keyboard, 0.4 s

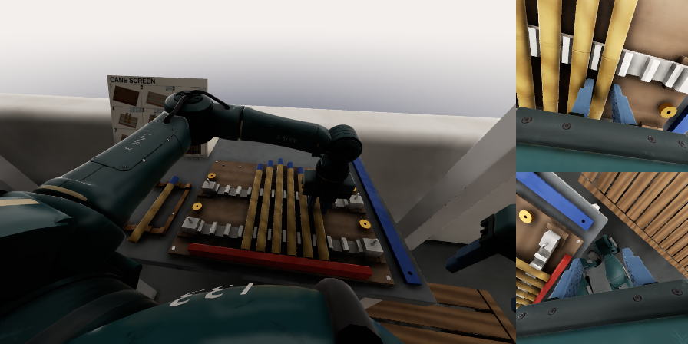R 335 288 78, -1 100 0, 69 1 -72, 61. L 165 396 289, -1 100 -1, 99 1 -13, 27. Base. Head 22 42. Camera 426, 0 67 74, 100 0 0

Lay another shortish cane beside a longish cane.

L> a24 r45 w3
